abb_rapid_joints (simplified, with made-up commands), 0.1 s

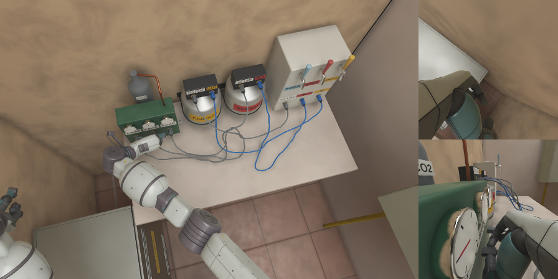R joints 65 -1 -27 32 -34 -99 145, 895 -283 64, 41 -43 -80, -54 -82 16, 4, tips 20 39 133, 27 71 134, 9 56 78. L joints 61 12 -12 80 17 -107 143, 895 231 305, 68 -44 -58, 28 -58 77, 16, tips 24 -32 133, 25 -84 135, 9 -54 93. Torso joints 560. Base. Camera 363 -176 1243, 29 -23 -93, -63 -78 0
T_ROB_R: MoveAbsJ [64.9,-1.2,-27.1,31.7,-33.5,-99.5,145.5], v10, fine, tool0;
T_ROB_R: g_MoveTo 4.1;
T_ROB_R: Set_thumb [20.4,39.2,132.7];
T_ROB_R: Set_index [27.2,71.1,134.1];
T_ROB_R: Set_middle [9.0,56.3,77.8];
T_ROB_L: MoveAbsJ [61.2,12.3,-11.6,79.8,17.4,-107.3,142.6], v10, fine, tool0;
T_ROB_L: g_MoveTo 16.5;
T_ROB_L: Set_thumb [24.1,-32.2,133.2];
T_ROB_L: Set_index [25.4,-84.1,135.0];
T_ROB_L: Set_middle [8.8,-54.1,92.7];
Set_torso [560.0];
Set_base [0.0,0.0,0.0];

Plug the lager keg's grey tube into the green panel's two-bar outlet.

T_ROB_R: MoveAbsJ [63.4,-0.5,-27.2,35.2,-33.5,-100.3,143.7], v150, fine, tool0;
T_ROB_R: g_MoveTo 4.4;
T_ROB_R: Set_thumb [20.1,39.2,132.3];
T_ROB_R: Set_index [27.2,72.0,134.0];
T_ROB_R: Set_middle [9.0,56.3,78.0];
T_ROB_L: MoveAbsJ [61.1,12.4,-11.6,79.9,17.5,-107.3,142.6], v20, fine, tool0;
T_ROB_L: Set_thumb [24.0,-32.2,133.2];
T_ROB_L: Set_index [25.4,-84.0,134.9];
T_ROB_L: Set_middle [8.8,-54.1,92.8];
Set_base [0.3,-0.1,0.0];
